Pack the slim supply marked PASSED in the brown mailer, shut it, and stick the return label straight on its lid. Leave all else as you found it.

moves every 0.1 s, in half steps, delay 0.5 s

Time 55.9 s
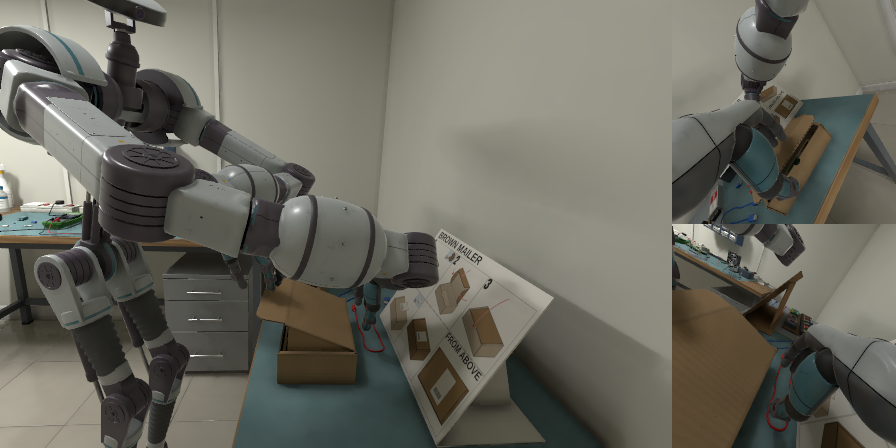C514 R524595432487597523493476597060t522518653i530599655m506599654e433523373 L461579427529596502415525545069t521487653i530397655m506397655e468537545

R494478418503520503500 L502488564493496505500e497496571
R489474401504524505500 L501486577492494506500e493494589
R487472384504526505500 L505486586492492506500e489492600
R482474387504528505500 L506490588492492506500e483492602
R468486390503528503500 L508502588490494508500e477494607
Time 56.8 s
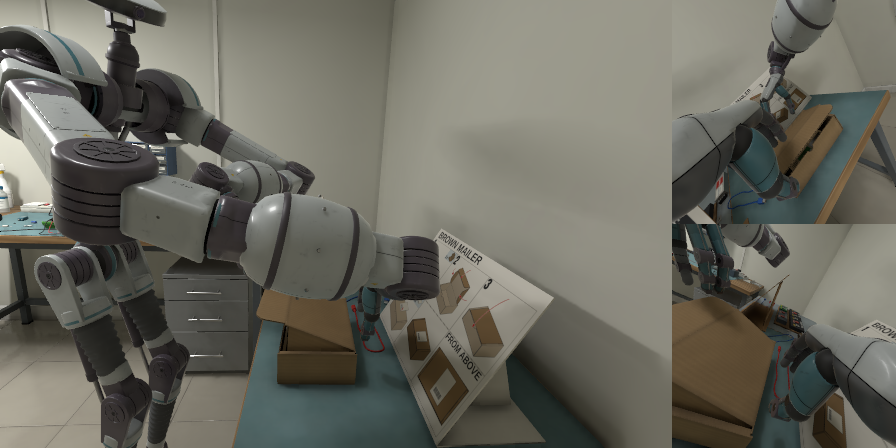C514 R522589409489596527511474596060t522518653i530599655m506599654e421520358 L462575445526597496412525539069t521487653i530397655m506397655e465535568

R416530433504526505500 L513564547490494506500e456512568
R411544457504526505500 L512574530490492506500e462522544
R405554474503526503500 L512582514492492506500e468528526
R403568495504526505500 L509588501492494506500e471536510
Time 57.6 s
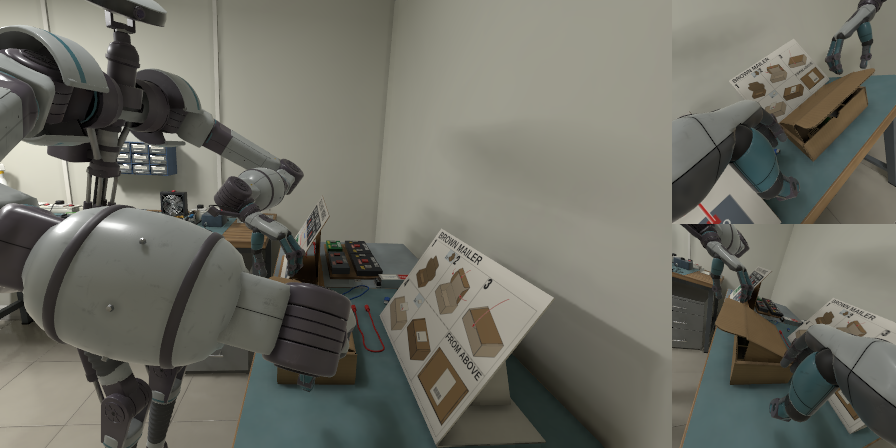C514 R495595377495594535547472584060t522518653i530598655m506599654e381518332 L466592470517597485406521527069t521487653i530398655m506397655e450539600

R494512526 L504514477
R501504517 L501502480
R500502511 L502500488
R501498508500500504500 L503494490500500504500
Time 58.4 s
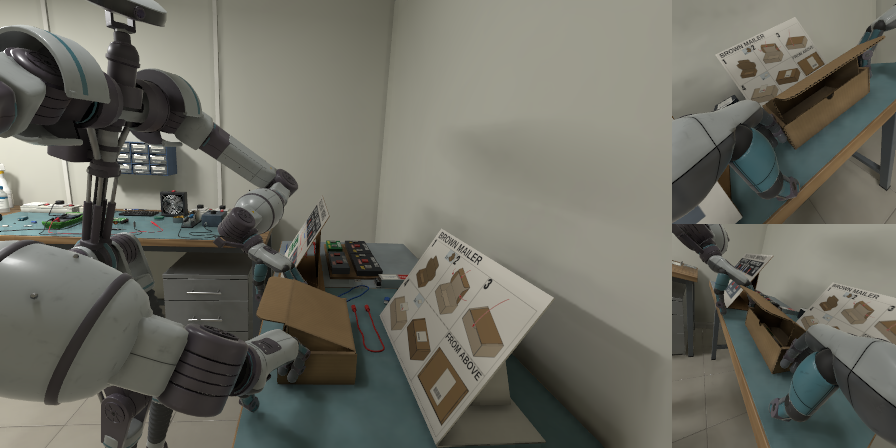C514 R478609383499593537561471574059t522518653i529596655m506599654e366519328 L468609464515597480404519521068t521487653i528399655m506397655e447547595

R516466507498498527500i502508500 L518458497498504527500i503496500
R520464507499498529500i502509500 L521456498499504529500i503496500
R523462508499498529500i503510500 L524454496499504529500i504496500
R527462508499498529500i503510500 L526454496499502529500
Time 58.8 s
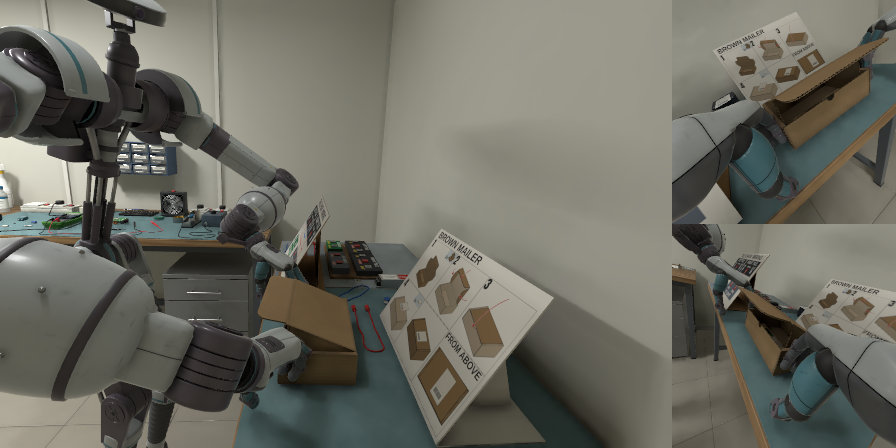C514 R479606383492592537564476573058t522518653i529594654m506599654e370517328 L469607463507598480403512521068t521487653i528400655m506397655e450544595

R526466506497498529500e561484518 L528456495496502528500e525454503
R527468508499496529500i502510500e565486521 L529460497496504528500i504496500e522456502
R527468508498496527500 L529460497498504527500
R525474509499496524500 L528464495497504525500
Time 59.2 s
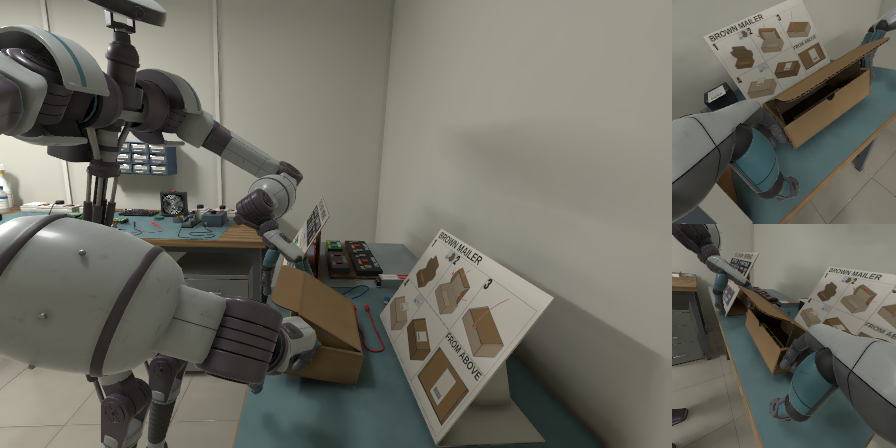C514 R481599383475589537567489573058t522518653i529595654m506599654e378514330 L472599464489597479402494521068t521487653i529398654m506397655e454536597

R523478510498496522500i503510501 L526470494498504520500
R523480510499496520500 L524476495497504519500
R522482511499496518500 L522476495497504519500
R522480511499498518500 L522478495499504518500i504498501
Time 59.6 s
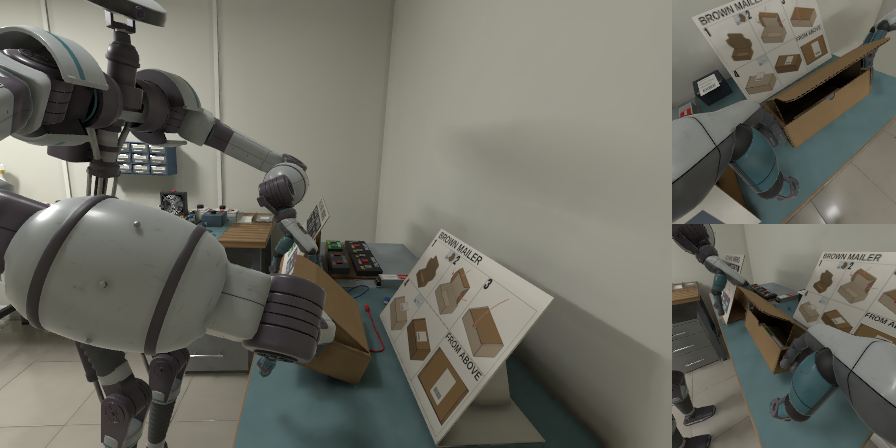C514 R486592383458583537568502573060t522518653i530597654m506599654e390512333 L477591464471593478405475520068t521487653i530398654m506397655e457528598

R521482509499498518500i503510500 L521478493498506516500
R516486508499496513500 L517482493497506514500
R513490510500496511500 L512486493496504510500i503499500
R506492510i503511500 L504490494498504505500
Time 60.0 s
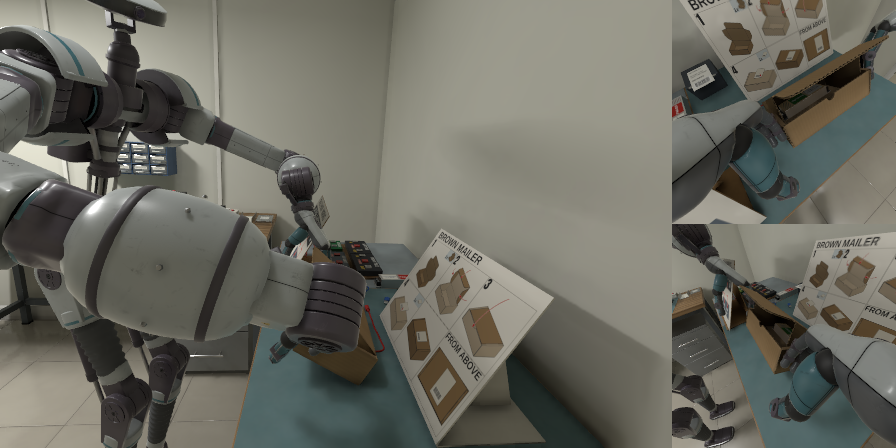C514 R489589383447577536567512573060t522518653i529597655m506599654e397512337 L481586464459588477409463520069t521487653i530397654m506397655e459525597

R502494510
R499496509500496500500i503511500
Ri503511500
hold
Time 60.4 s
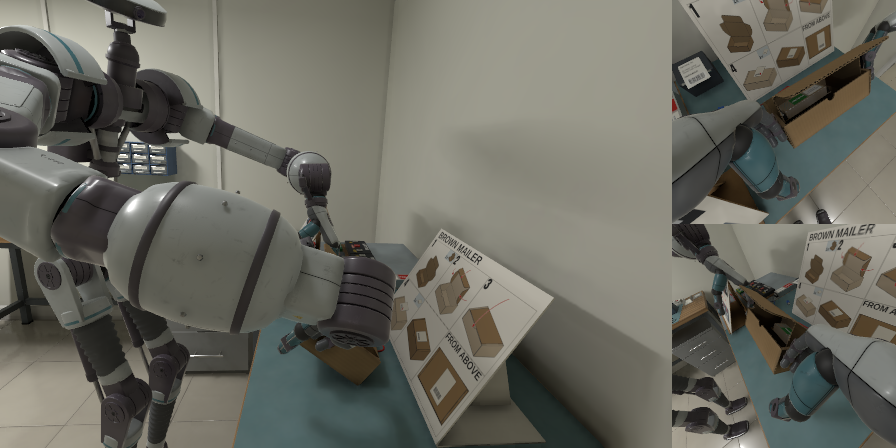C514 R493585383438570536565520573060t522518653i530597655m506599654e405511342 L485582465448582477415452521069t521487653i530397655m506397655e461523595

R497500508501498497500i503511500 L494500492497504497500
R490506508501498491500i502512500 L488506492497504493500
R481512508502496484500 L475514493498504486500e495502504
R473520507502496478500 L464522491501504476500
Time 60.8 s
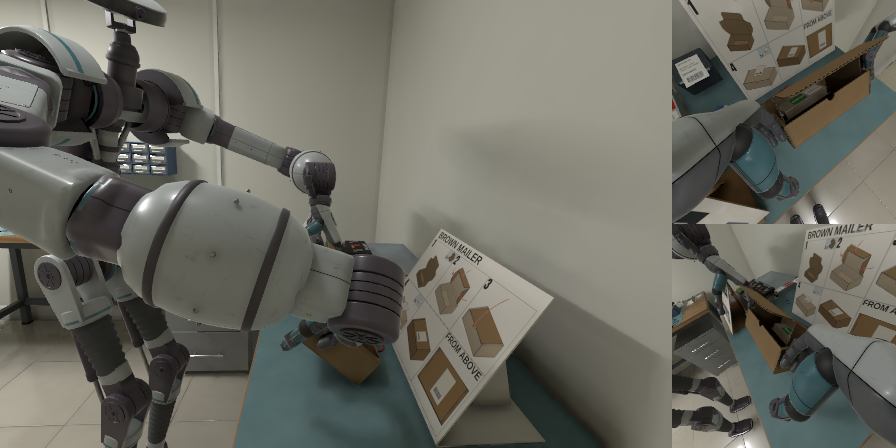C514 R493584384437569535565522573060t522518653i530597655m506599654e406511342 L486582465447581477415451520068t521487653i530398655m506397655e461523595

R466526506503498471500e438500465 L458530491500504470500i503496500
R462532507503498466500 L455536490500506468500
R462536507503498464500 L456540492501506465500
R464538508503498464500 L458544491500504463500i504495500
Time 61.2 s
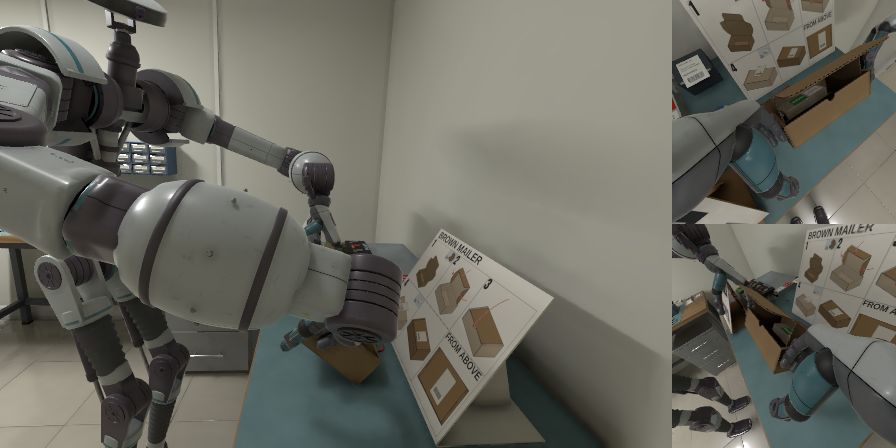C514 R493585384439571535566520573060t522518653i530597655m506599654e403511340 L485583465450583476414453520068t521487653i530399655m506397655e460523596

R466540507503498464500 L459546491500504463500
R468542507503498464500i502512499 L461546490501506465500e483544490
R473542507503496464500 L466546490502506467500e484542487
R478538509502496469500i503512500 L472542490500504470500e484540487
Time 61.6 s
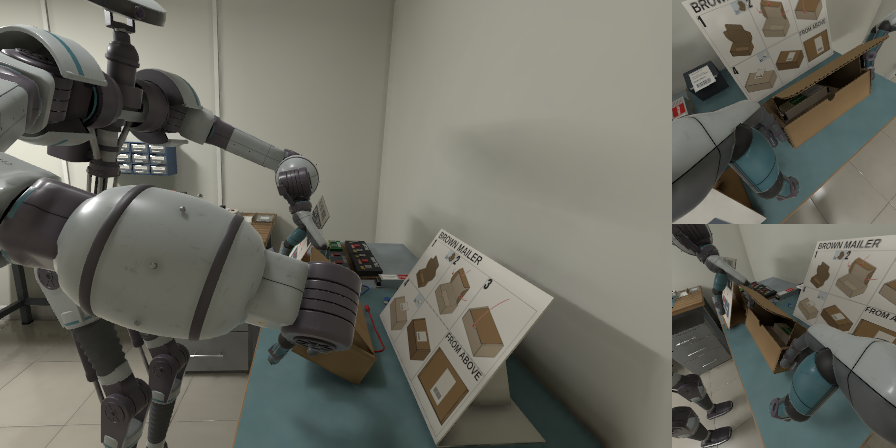C514 R486591383455582536568505573060t522518653i530598655m506599654e389512333 L478589464467592478406472520068t521487653i530399655m506397655e457528598

R482532509502498473500 L477538490500504474500
R485528511502498478500 L484532492502506478500
R487526512501496482500 L485528491502506480500
R489522511501496482500 L488524492501506482500
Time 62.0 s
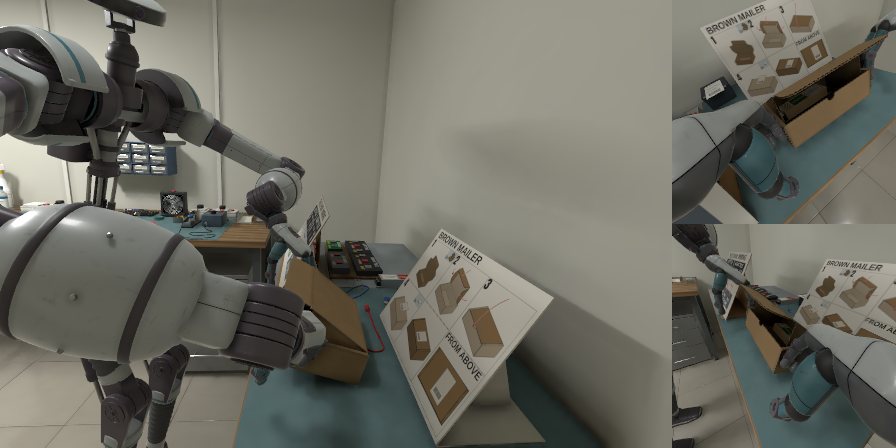C514 R481600383476590536567488573060t522518653i530598654m506599654e375515329 L472599464491597479402495520069t521487653i530398655m506397655e453537597

R492520507500496485500i503511500 L488520492500506485500
R495512504501496491500 L491512499i504497500
R498504494 L492502507
R504496483i503509500e509494501 L497492519i503500500e501482519
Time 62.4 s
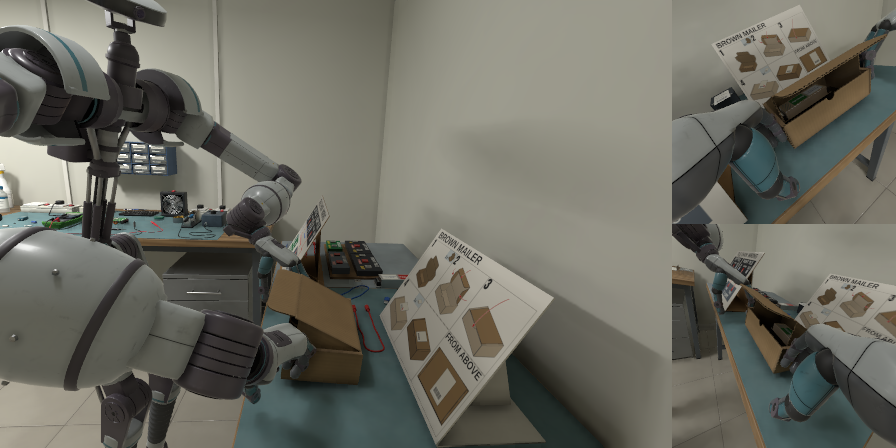C514 R478606383492593537564476573060t522518653i530599654m506599654e368518328 L469607464508598480403512520069t521487653i530398655m506397655e449544595

R519480473498494501500 L495474526504504500500e504472526
R548454469497486499500i501502500 L498448527506506498500i499502500e510462524
R574440476497478499500i498492500 L494426518507508497500i497502500e517460515
R594432492497474497500i497490500 L493416509511508495500i497502500e527460502
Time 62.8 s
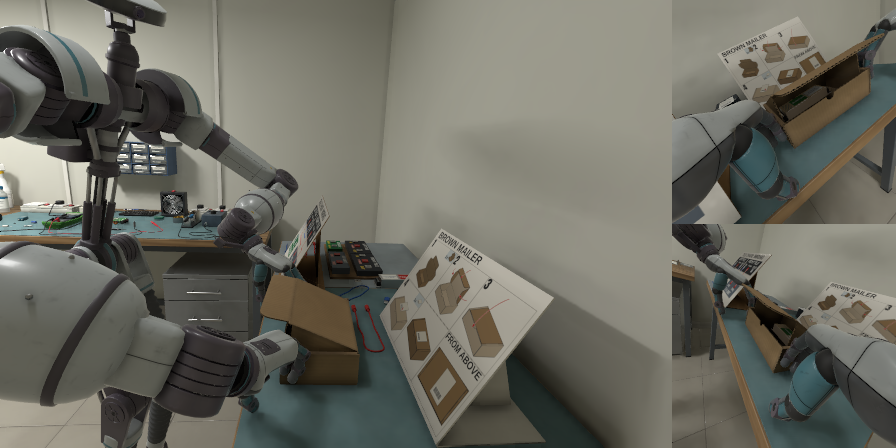C514 R478609382500593537562471573061t522518653i530600654m506599654e365519328 L468610464516597480404520520070t521487653i530395655m506397655e447547595

R603434509497472497500 L491412495511508495500e533464484
R601444530495472498500 L490414480510508494500e538470467
R595458552495472498500 L488422466510506494500i500501500e543478446
R587472575494472496500 L485436448510506494500e548488422
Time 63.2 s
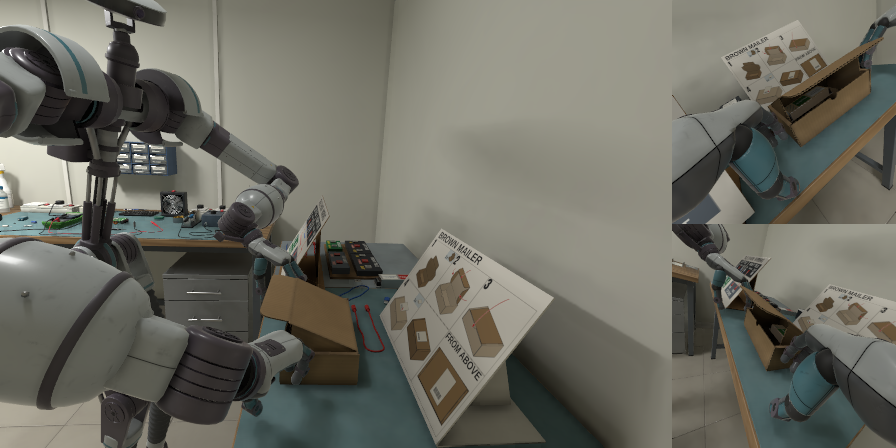C514 R483603377498593537557471577065t522518653i533608655m506599654e374518329 L467603469516597482405521524070t521487653i532396655m506397655e449540600

R580484590496472495500 L484450429511508495500e548496400
R573494600496472495500 L485464415513508495500e544502387
R564500603496472495500 L487478410512508493500e538504383
R546510611496472495500 L491494409510508494500e530506384
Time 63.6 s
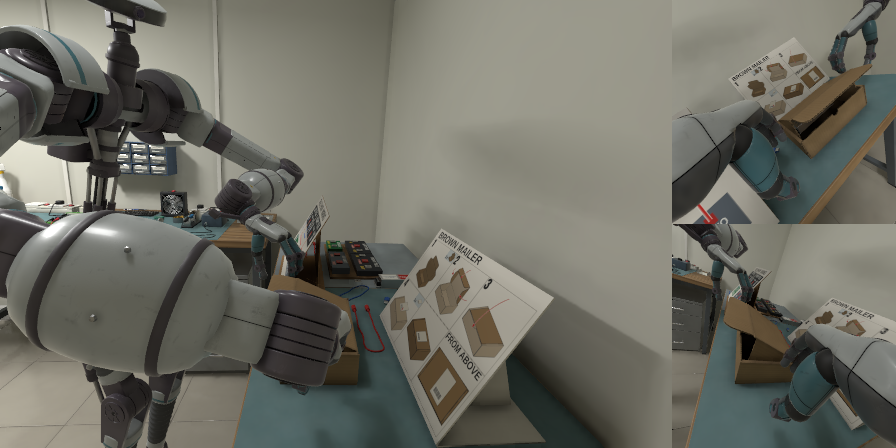C514 R503591380493594534540471587061t522518653i530599655m506599654e396518339 L465585468520597487407523530069t521487653i530397655m506397655e456534595

R526522615496472495500 L492510408510508494500e522510389
R514526619495472493500 L496512406510508494500e514506393
R511522612495474493500 L497510413508506493500e509502401
R507524590497480497500 L495512431507506495500e503502423
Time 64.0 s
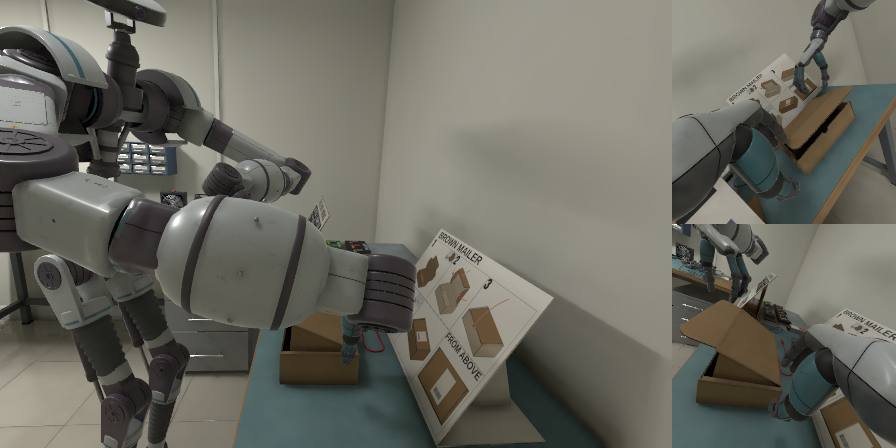C514 R518588398490595530521472594061t522518653i530599655m506599654e417519354 L462576453523597494410524537069t521487653i530398655m506397655e465534573

R504518561497486499500 L496512454e501504450
R503504529 L499504477501502497500
hold
R499502498
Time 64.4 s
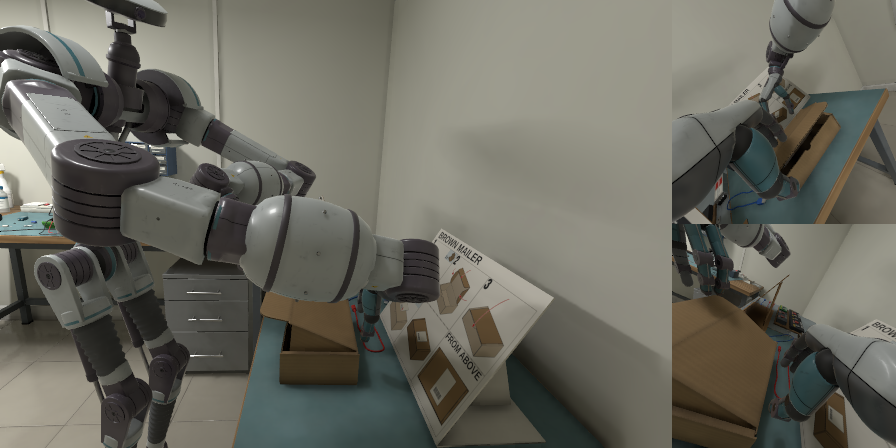C514 R523592418488596526504474597061t522518653i530599655m506599654e427521365 L462577437527596499413525542069t521487653i530398655m506397655e468535556

hold
hold
R496502500 L498510501
R489502500 L494520500
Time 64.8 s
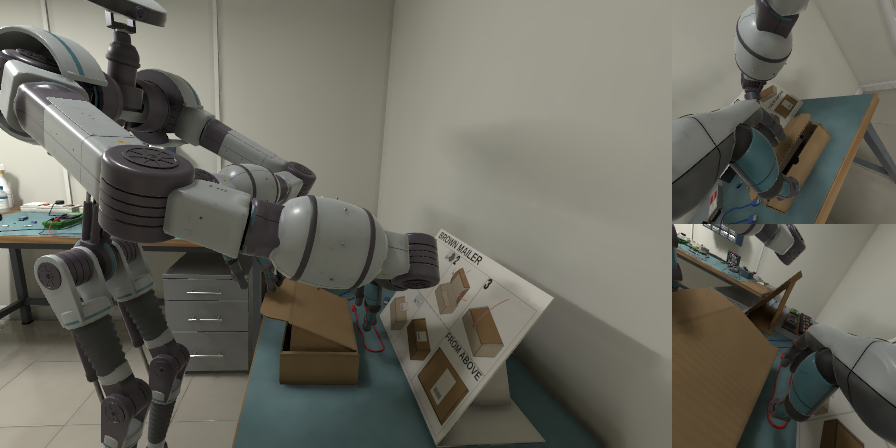C514 R525595432487597522493476597061t522518653i530599655m506599654e433523373 L461579427529596502415525546069t521487653i530398655m506397655e468536544

R480504499 L485538500499500503500
R478506498 L480550499
R480510499 L478558500e485526500
R489512500 L480558499e486524497
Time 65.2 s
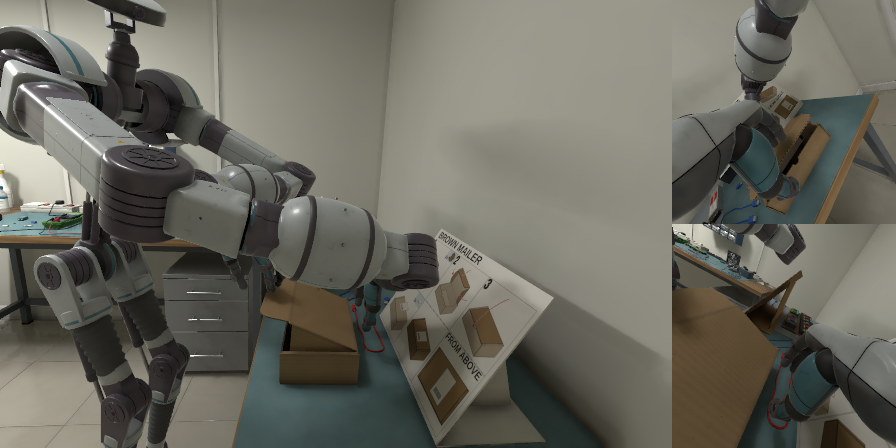C514 R524595432487597523493476597061t522518653i530599655m506599654e433523373 L461579427530595502415526546069t521487653i530398655m506397655e468536544

R496508500 L485552500e486522497
R500506500 L485552500502500499500e486526497
R500502500 L485546500501500497500e487522495
L487544499500500496500e487520495
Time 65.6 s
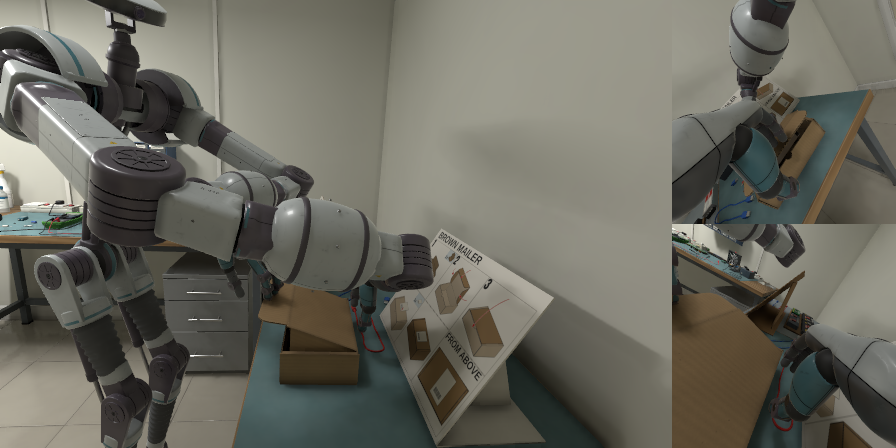C514 R521597432487597522493477597061t522518653i530599655m506599654e430524370 L458587427528596501414525545069t521487653i530397655m506397655e465541545

Ri500499500 L491540499500500494500e488518496
L491538499500500494500e489516494
L491536499501500493500
L491538499501500493500m500501500
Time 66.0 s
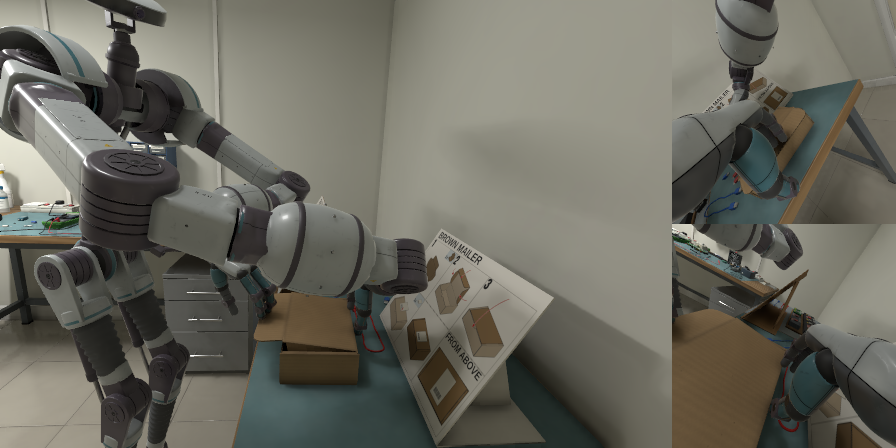C514 R520598432487597523493476597061t522518653i530599655m506599654e429525369 L455597427529596502415525545069t521487653i530397655m506397655e463545544

L492540501500500496500
L496538502501500497500m500502500
L503530501499500498500
L504522500m499498501e497502499
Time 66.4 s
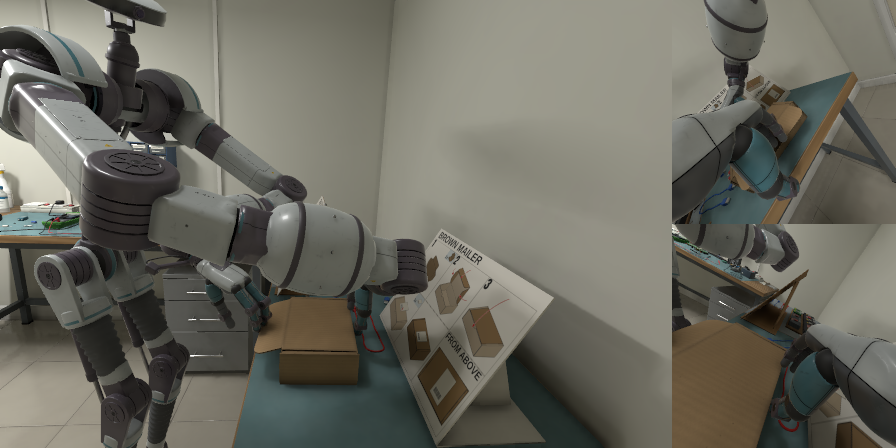C514 R520598432487597523493476597060t522518653i530598655m506599654e429525370 L453605426534594502416529545069t521487653i530398655m506397654e460549542

L504516500500500500500
Rt499500500
Lm500497501
hold
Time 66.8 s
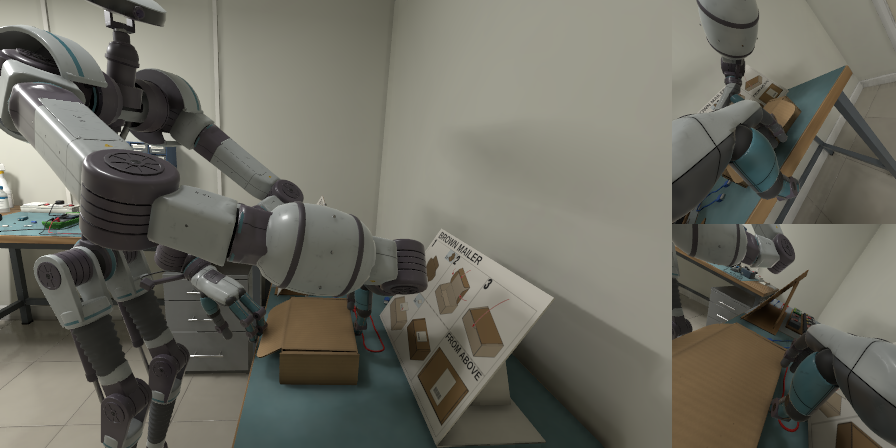C514 R520598432487596523493476597060t522518653i530598654m506599654e429525370 L451612426537593502417532546067t521487653i530398655m506400654e458553541

Ri500501500
L505500502m500497500
L505494502
L507486501m500497500
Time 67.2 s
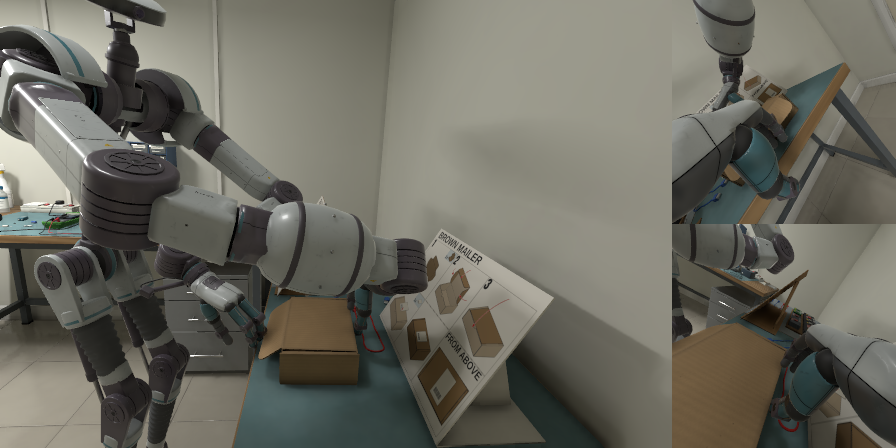C514 R520598432487597523493476597060t522518653i530598654m506599654e429525370 L451615426539592502418534546068t521487653i530398655m505399654e458553540

L509476501500500500500m500496500
Rt502500500 L509468501501500497500
L513464501e514482497
L518464501501498497500m499495501e516478498
Rt503500500 L527466502500498496500m499494501
Rt505500500i500499500 L536468503500498496500m499492502
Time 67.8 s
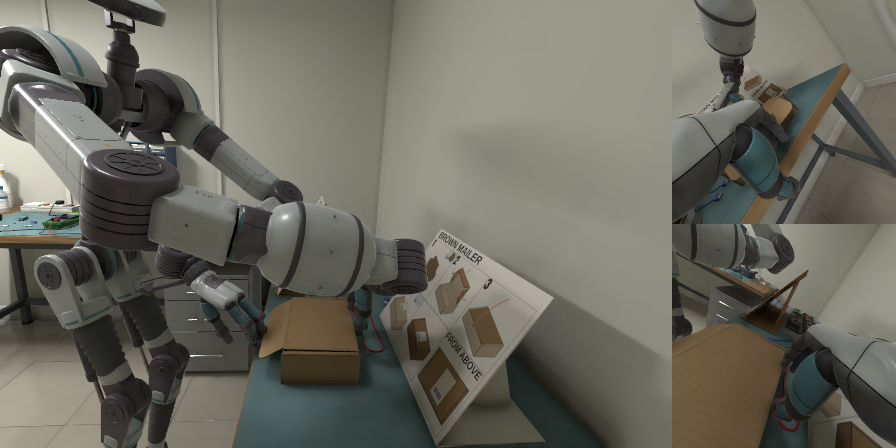C514 R520598432487597523493476597060t520518653i530599654m506599654e429525370 L451613426538592502418533546068t521487653i530398655m506399654e458552541

L544472501500500496500m499490502
Rt508501500 L551478503500500494500m498487502
L556484505501498491500m498485502e515474511
Rt509502501 L556490505500498489500m498486501e516476507
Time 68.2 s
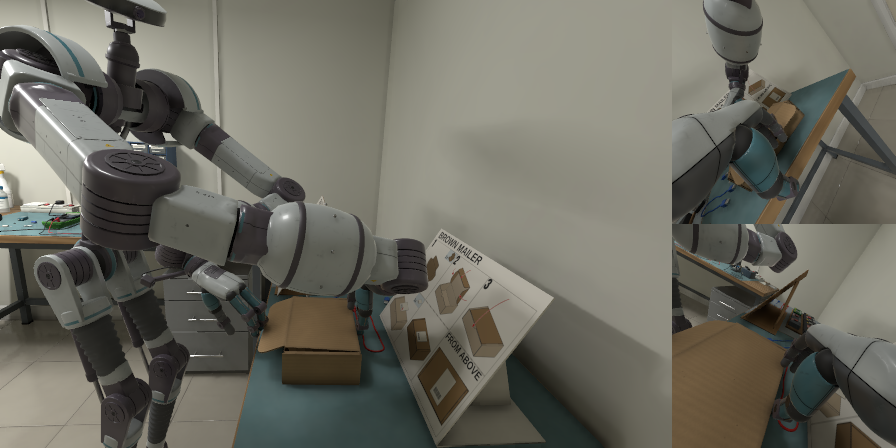C514 R520598432487597523493476597061t518517653i530599654m506599654e430525370 L453606427540592502418535546066t521487653i530398655m506402654e461549541

Rt509503501i501499501 L557492502500498489500m498489501e514478507
Rt509503501 L551498503501500491500e510486509
Rt509503500 L539494501501500493500e509486507
Rt509503500 L516492502500500500500m500495500
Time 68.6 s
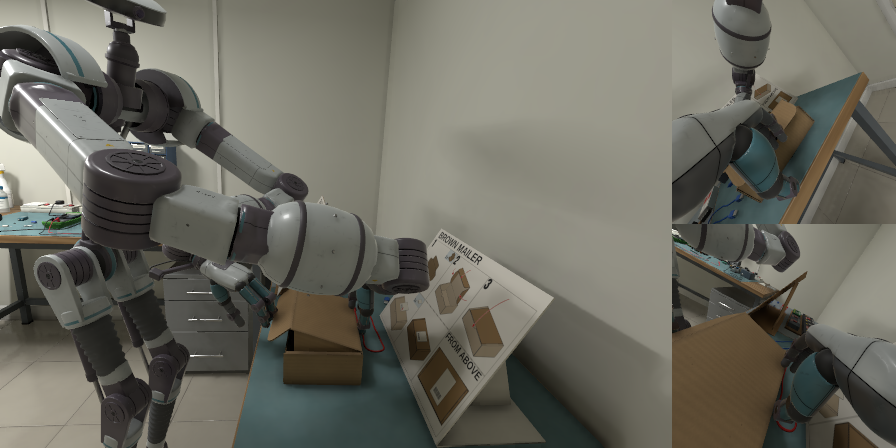C514 R520597432487596524493475597062t518516653i529598654m506599654e430525370 L461601427544590502420538546067t521487653i530398655m506401654e463545543

Rt509504500 L484484498499500513500m501497500
L460472497498500527500
Ri501498500 L445460497498500533500m501499500e502498504
Rt508504500 L445448497499500535500m501501499e505492502
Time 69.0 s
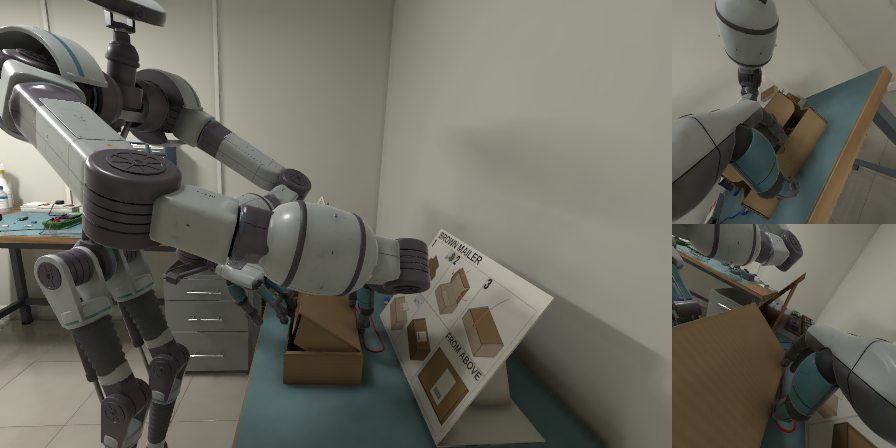C514 R521597432487596525493474596062t520517653i530599655m506599654e430525370 L471600427550586503423543546070t521487653i530398655m504394655e465541544

Ri501497500 L448434495499500535500m500502499e506488500
L464420497499498535500m500502499e508482503
L491406499498500533500m500503500e516470508
L522402500498500531500m500503500e521460515
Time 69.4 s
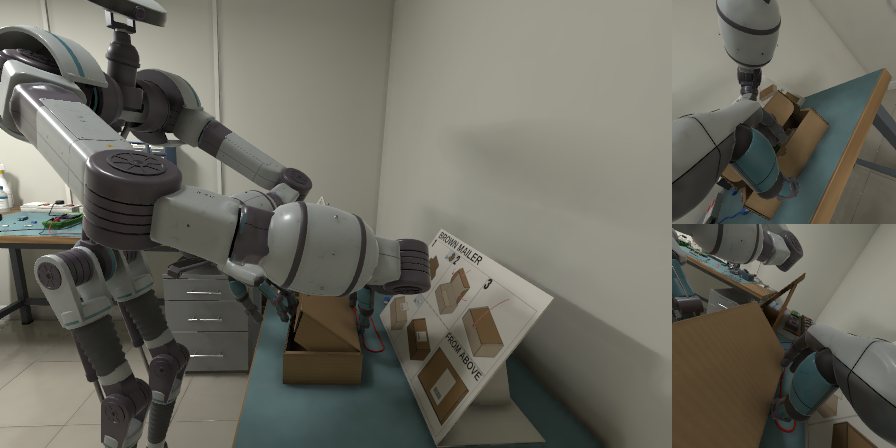C514 R521597432487596525493474596062t521517653i530599655m506599654e430525370 L466597427540591502418535546071t521487653i530398655m505392655e465542545

Rt504504500i500496499 L554414500498500527500m500503500e524456521
L579436493499500520500e518458518
L597472484501500508500e513468510
Rt503505500i500496500 L596498476500500500500e509480501
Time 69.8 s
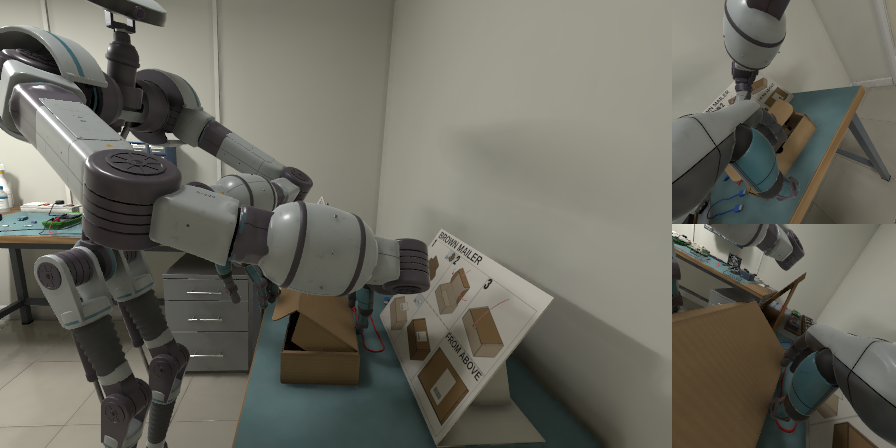C514 R520597432487596524493475596062t523517653i530599655m506599654e430525370 L456584427518598501412515545070t521487653i530398655m506394654e467538546

Ri500496500 L578510479498500496500e506490498
Rt502504499 L552510485498500496500e503496497
Rt501503499 L527502491
Ri500495500
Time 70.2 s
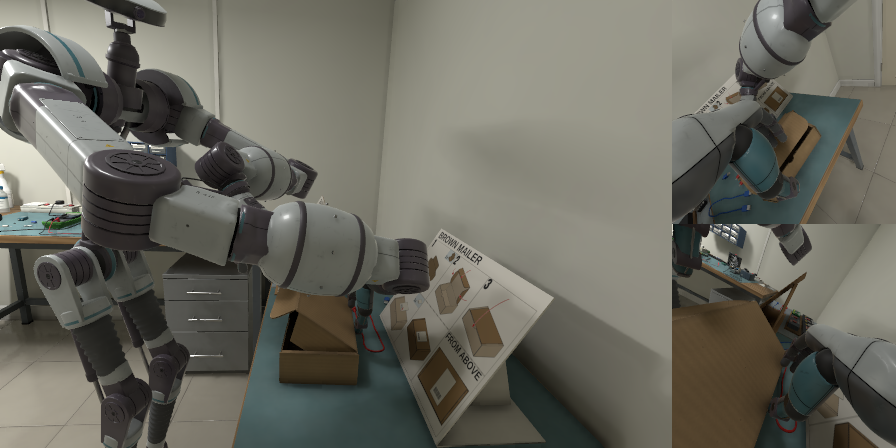C514 R520597432487596524493475597061t524517653i530599654m506599654e430525370 L464570426503600500411502546069t521487653i530398655m506397654e470532549

Rt501502500 L500500500
Rt501501500 L498502501499500498500
L500502500
Rt501500501i500496501
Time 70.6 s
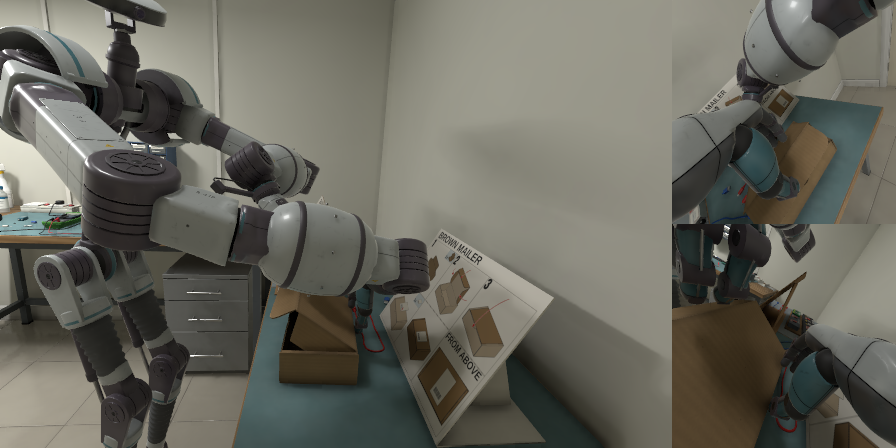C514 R520597432487596524493475597059t524519653i530599654m506599654e430525370 L481571422503600501411502546068t521487653i530398655m506398654e472529548

Rt500500501 L501510502499500498500
R497510499497500499500 L501524502500502496500
L502544504501504493500
Rt500499500 L506556504501506491500
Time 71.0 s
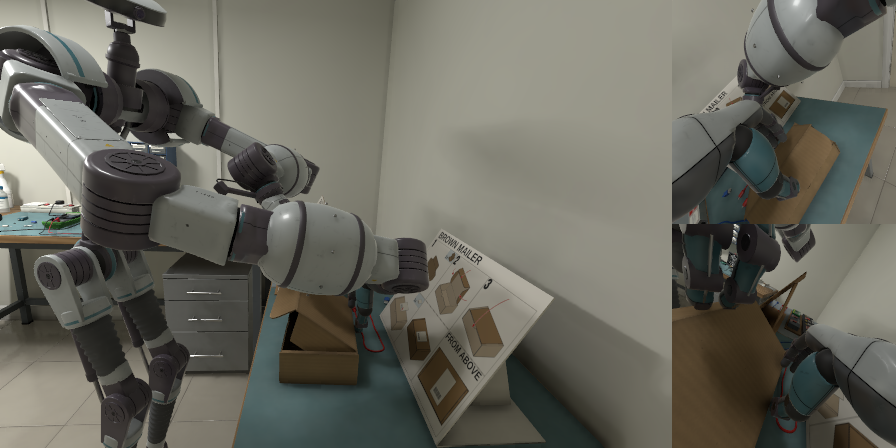C514 R520597432487596524493475597058t523520653i530598654m506599654e430525370 L481570422504600500411503546068t521487653i530398655m506398654e471529549

L509556505500504489500e490518513
R497510499 L512544504500502485500
Ri501497499 L513524501500500478500
Rt500499499 L513514499500500474500t500499500
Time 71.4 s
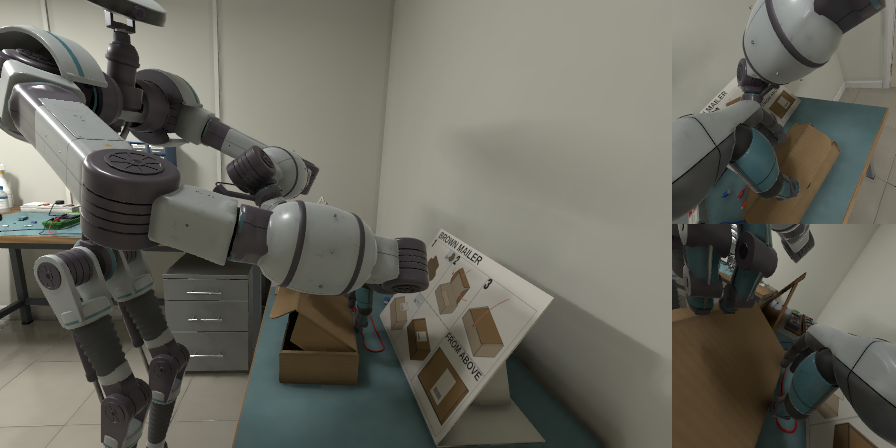C514 R520597432487596524493475597058t522519654i530597655m506599654e429525369 L481574422506600500412505546068t521487653i530398655m506398654e470531549

Ri501498499 L522508500
L530508500500500496500
Rt500499500 L535510501499500507500t500497500
L530514500499500513500e504490509
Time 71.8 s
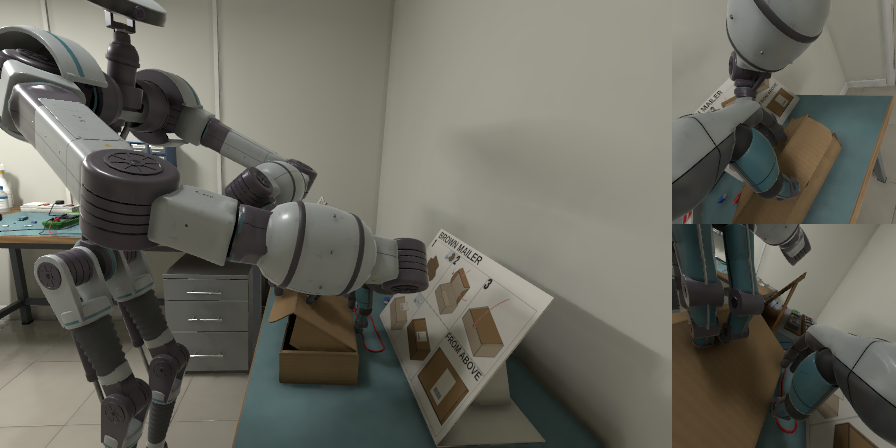C514 R520597432487596524493475597059t522519654i530597655m506599654e429525369 L484583423515599501413513549069t521487653i530398655m506398654e469534551

L518516501499500509500t498494500
L504518500501500497500t498493500
L494524500500502489500t497492500
L489526500500502485500t497492500
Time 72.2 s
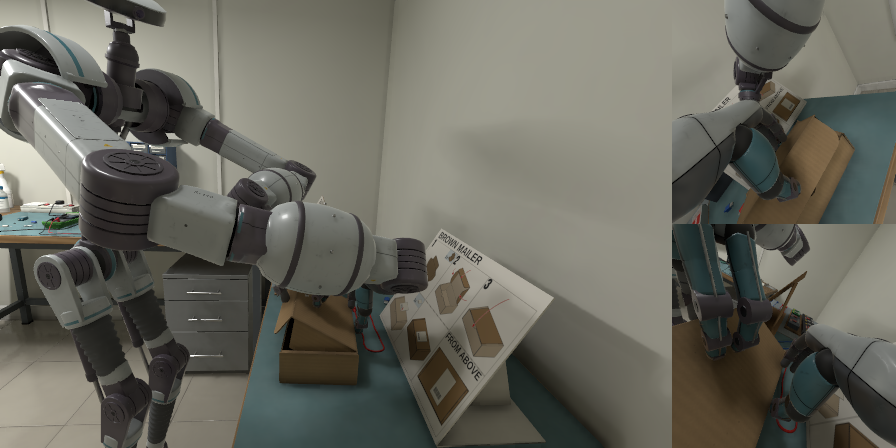C514 R520597432488596524494475597060t522518653i530598654m506599654e429525369 L488585423524597501415520548072t523490653i530398655m506398654e469534551

Ri500498501 L492526501499500487500t497491500
Rt500500501 L496522500
L496518500500500504500
L494516500501500513500t498493499
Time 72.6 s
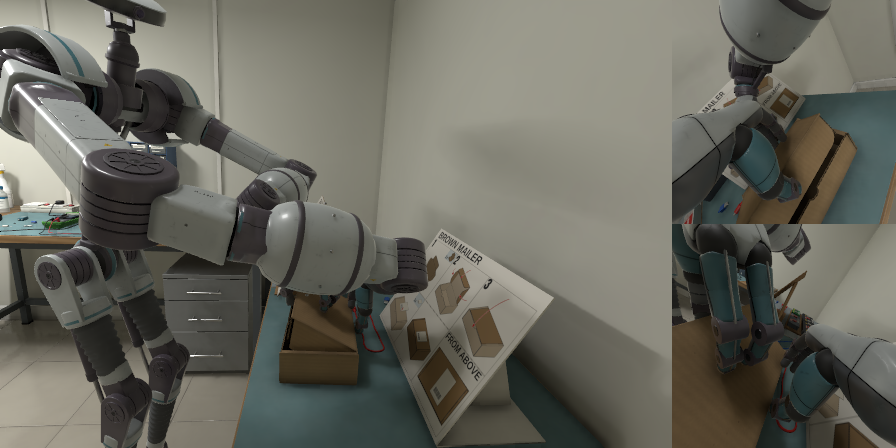C514 R520597432488596524494476597060t521517653i530598654m506599654e429525369 L490588423520598501414517548072t523490653i530398655m506398654e468535551

L484512502499500513500e500500504
L473510502500502511500
L467510503502502514500
Ri500499499 L464514502501500519500t501502500i500503500
